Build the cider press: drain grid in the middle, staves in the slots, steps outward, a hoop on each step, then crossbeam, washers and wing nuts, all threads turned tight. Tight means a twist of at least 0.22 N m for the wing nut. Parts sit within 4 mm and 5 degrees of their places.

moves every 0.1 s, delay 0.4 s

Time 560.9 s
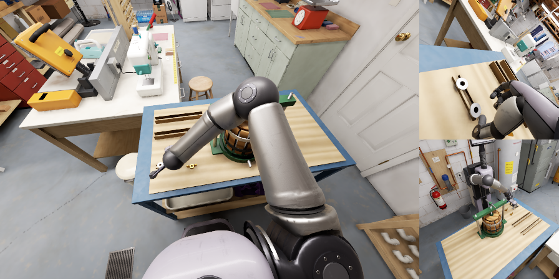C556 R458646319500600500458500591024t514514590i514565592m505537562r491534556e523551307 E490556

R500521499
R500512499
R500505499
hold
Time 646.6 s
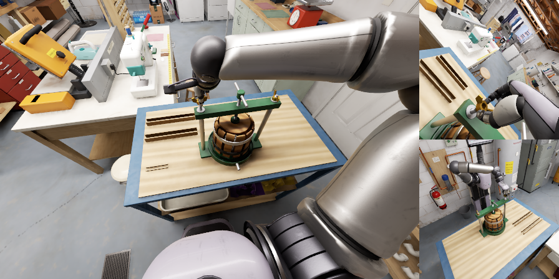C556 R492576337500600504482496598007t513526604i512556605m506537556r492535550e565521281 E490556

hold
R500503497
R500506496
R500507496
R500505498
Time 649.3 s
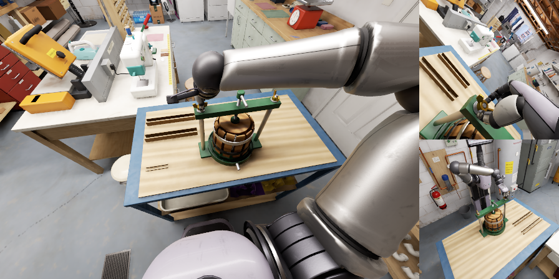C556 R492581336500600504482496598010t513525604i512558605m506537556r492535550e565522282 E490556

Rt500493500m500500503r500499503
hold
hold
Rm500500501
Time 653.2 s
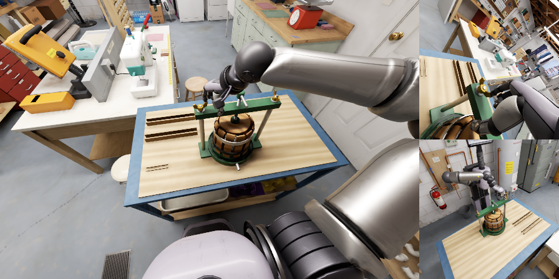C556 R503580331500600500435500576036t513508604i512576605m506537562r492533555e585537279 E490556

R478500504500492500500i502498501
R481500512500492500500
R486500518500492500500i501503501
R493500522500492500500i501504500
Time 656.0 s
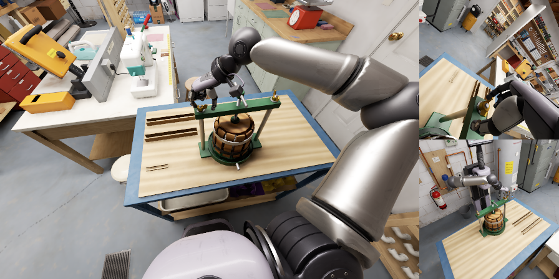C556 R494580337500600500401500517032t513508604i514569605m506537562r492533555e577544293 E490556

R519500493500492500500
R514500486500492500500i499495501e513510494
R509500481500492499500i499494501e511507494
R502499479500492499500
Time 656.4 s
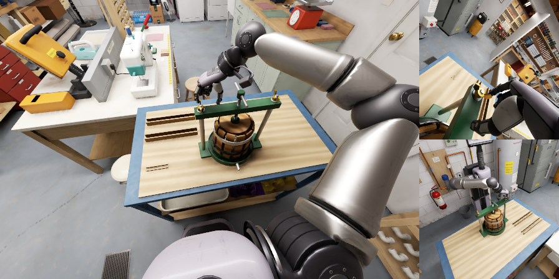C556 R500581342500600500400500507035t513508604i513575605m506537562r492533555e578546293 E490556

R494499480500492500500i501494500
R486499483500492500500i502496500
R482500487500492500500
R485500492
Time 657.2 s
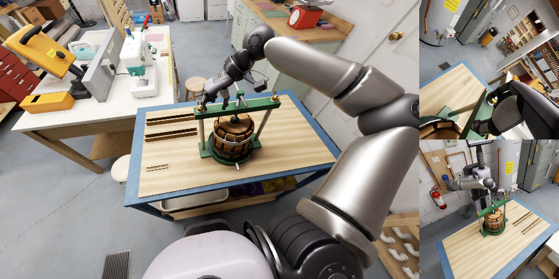C556 R501581333500600500401500488031t513508604i512566605m506537562r492533555e580548292 E490556

R497500499500499500500i501505500
R490500501500497500500i500505500
R484500505500494500500i500505500
R480500511500493499500
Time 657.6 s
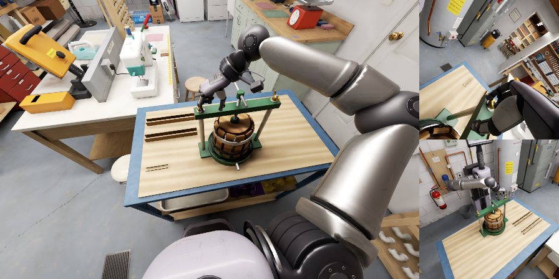C556 R500581332500600500401500487031t513508604i513567605m506537562r492533555e580548292 E490556

R482500516500492499500i499504500
R488500520500492500500
R495499523501492500500i499503499
R503499523501492500500i499502499
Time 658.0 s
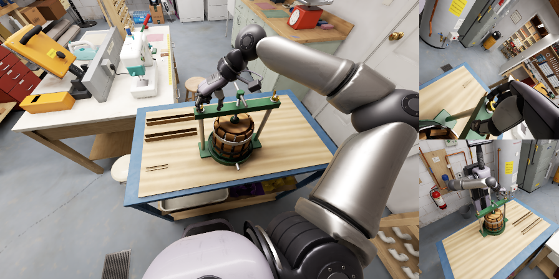C556 R497581333499600500401499483032t513508604i514570606m506537562r492533555e575547295 E490556

R510500520501492500500i498501499
R515500515500492500500i498499500
R519500509500493500500i498497500
R520500501500492500500i499495500
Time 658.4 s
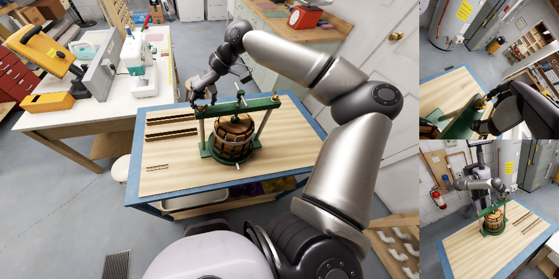C556 R494581340500600500404500473034t513508604i514574605m506537562r492533555e568547300 E490556

R518500493500492500500i500494500
R513500487500492500500i501493501
R507499484500493499500i502493501
R503499486500495499500i502494501
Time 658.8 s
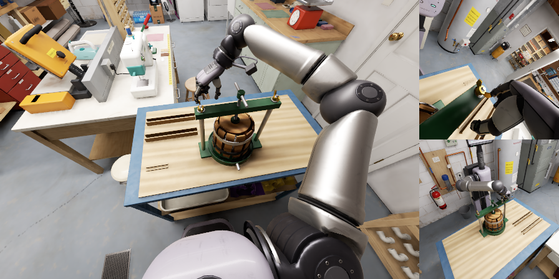C556 R500581345500600500407500463036t513508604i511576605m506537562r492533555e568549301 E490556

hold
hold
R499500497500499500500i502500500
hold
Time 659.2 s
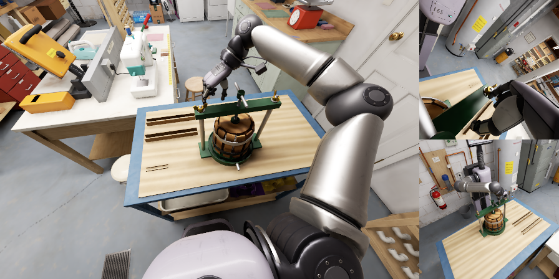C556 R504581341500600500410500456032t513508604i511569605m506537562r492533555e571549299 E490556

Ri502501500
Ri502502500
R498499497i502503500
R495492496i502504500e497500502
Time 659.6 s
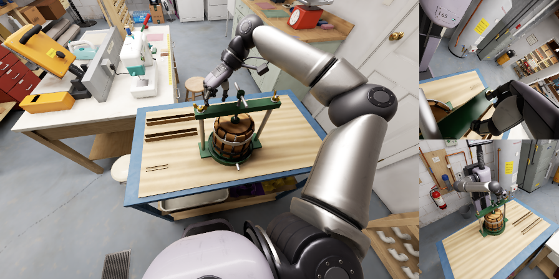C556 R504581340500600500411500455031t513508604i512567605m506537562r492533555e571549299 E490556

R489485495
R477485491500501500500i502505501
R467492489500502500500
R466504488500502500500i501508500
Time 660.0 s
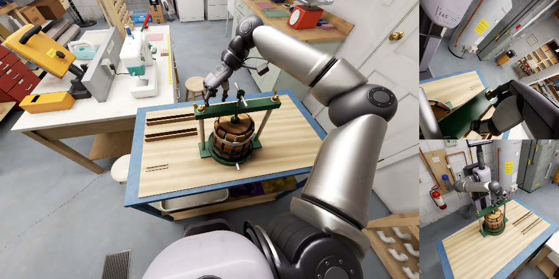C556 R504581340500600500411500455031t513508604i513568605m506537562r492533555e571549299 E490556

R474512491i499501500
R486512495500501500500i498499499
hold
hold
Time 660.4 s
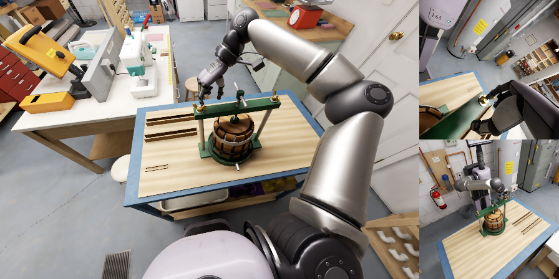C556 R497577338500600500410500456033t513508604i515572606m506537562r492533555e567547300 E490556

hold
hold
Rt500508500i500491500
R499500499t500512500i500487500
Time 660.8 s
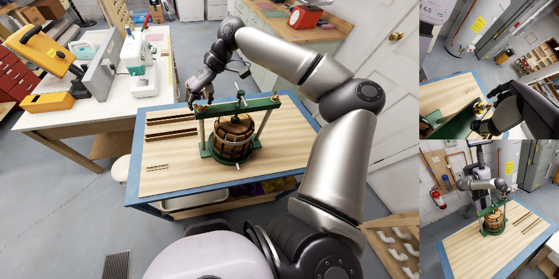C556 R492581337500600500410500457033t513508604i513571605m506537562r492533555e566548301 E490556

Rt500501500i500496500
Rt500505499i500495499m500500499r500500499
Rt500501500i500497500m499500500r500500501
Rt500504500
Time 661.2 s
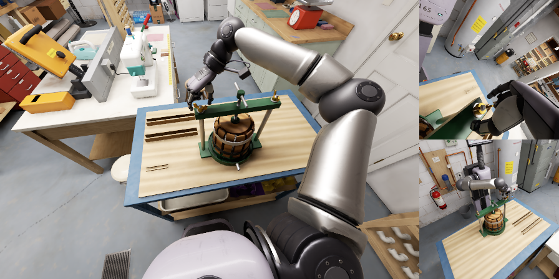C556 R492581337500600500410500457028t513511605i513567605m506537562r492533555e566548301 E490556

Rt500504501m500500501
Rt500502500i500499500
Rt500506499i500494499m500500499r500501498
Rt500503499i500498500m500501500r500500499
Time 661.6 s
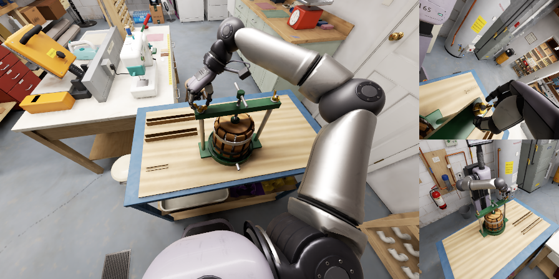C556 R492581337500600500410500457019t513516604i513560605m505536562r492533555e566548301 E490556

Rt500506499i500495499m500500499r500500499
Rt500499501i500502501m500500501r500500501
R499500499t500498501
hold
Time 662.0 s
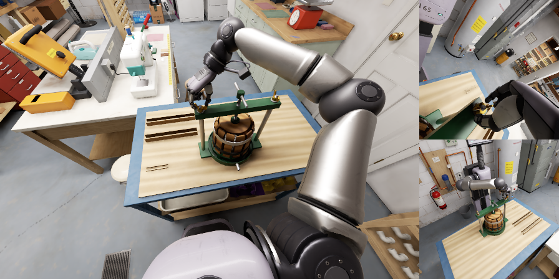C556 R492581337500600500410500457013t513521604i513557605m505536562r492534555e566548301 E490556

hold
R499500499
R499500499500509500500
R499500499500523500500
R499499499501537500500e524493483
R499499498501543500500
R499499498500545500500
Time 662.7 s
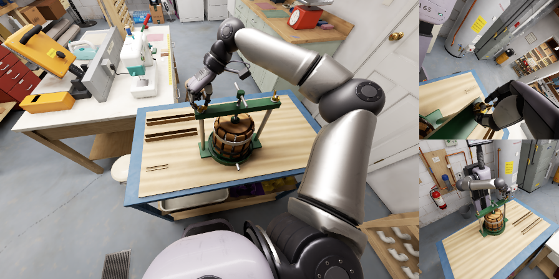C556 R492581337500600500409500459014t513521605i513558606m505536562r492534555e567548301 E490556

R499499499500544500500
R498499500500543501500i499500499
R499499500500541501500e504477481
R499499500500539501500
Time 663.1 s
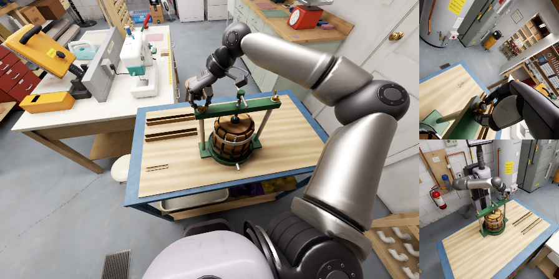C556 R492581337500600500400500497014t512520605i513558606m505536562r492534555e574544295 E490556

R499499501500538500500t503501500
R499499501500536500500t505501500
R500498501500533500500e486474486
R500498501500530500500t508502499
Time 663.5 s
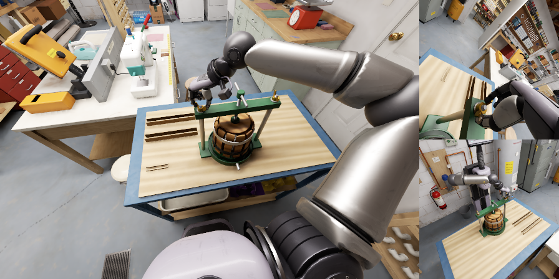C556 R492582337500600500411500546015t510520605i514559605m505536563r492534555e576536288 E490556

R501498501500528500500t509502499i497500500
R501498501500525500500t510502499
R501498501500522500500t508503500i498500500
R501498501500517499500t507508500i498496499m500500498r500500499e487489496
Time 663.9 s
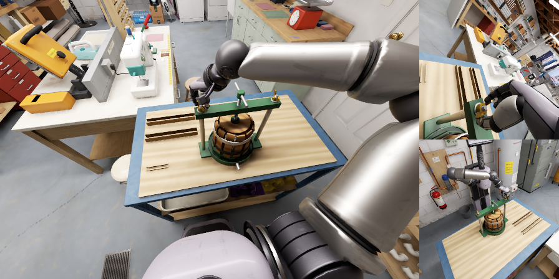C556 R492581337500600500440500580016t507519604i515558605m505536563r492534555e572527283 E490556

Rt507510499i499494498m500500497r500500497
hold
Rt509510499m500500497
Rm500500497r500500498
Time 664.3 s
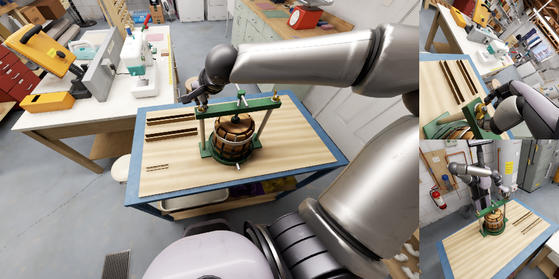C556 R492581337499600500459500591015t506519603i515558605m505536563r492534555e567522281 E490556

hold
R502498500500495499500
R502499500500484499500m500500497r500500498
R501498500500472500500
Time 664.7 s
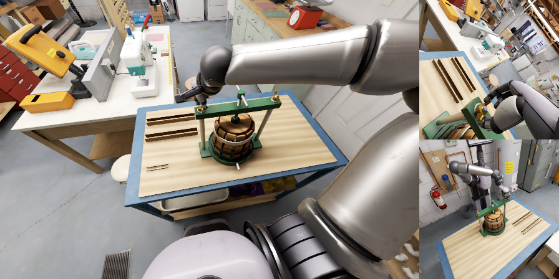C556 R492581337500600500464500593012t505522603i515557605m505537558r492534552e566521281 E490556

R501498500500465500500
R500495500500467500500t504503500i499496500m500501498r500501498
R499492500500476500500t502500500i499498500m500501499
R499488499500486500500t501498500i499499500m500500501r500501500
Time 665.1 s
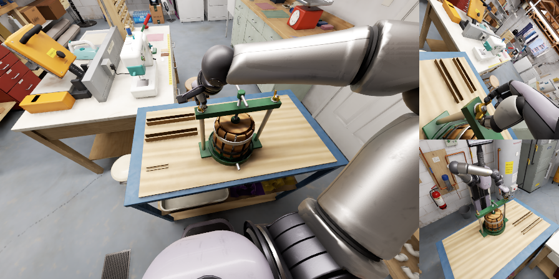C556 R492581337500600500454500589010t508524603i515557605m505537556r492534551e570525282 E490556

R499484498t501496501i500501500m500500503
R499486498t500494501i499504501m500499505r500499505
Rt500495501
Rr500499505
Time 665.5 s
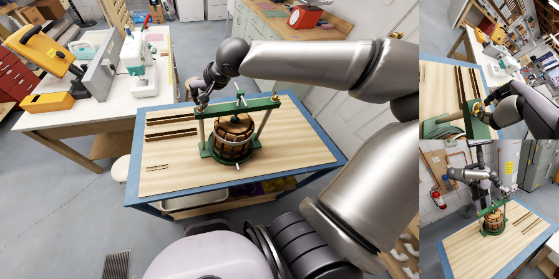C556 R492580337500600500426500567006t512527603i513554605m505537554r492535549e574531285 E490556

Ri500501500m500500502
Rm500500502r500500502
hold
R499496493t500492500i500507500m500500502e503501499
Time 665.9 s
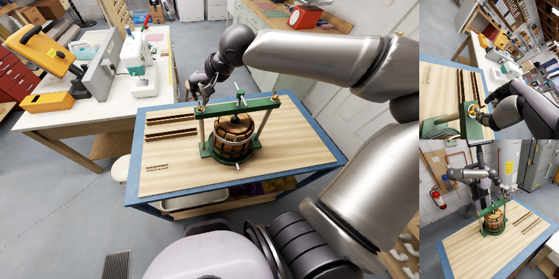C556 R492576337500600500424500565013t512521604i512558605m505536559r492534553e575531284 E490556

R500489480t500484500i500516500m500500502e508499492
R502481465t500483500i500517500e512496484
R503475452e515494477
R503474449
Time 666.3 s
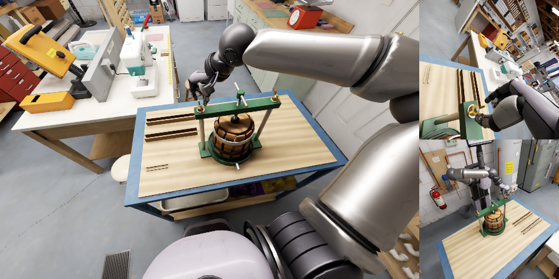C556 R492576336500600500424500565015t512520604i513560605m505536560r492534555e575531284 E490556

R502477454
R501483467e508499488
R499491482
hold
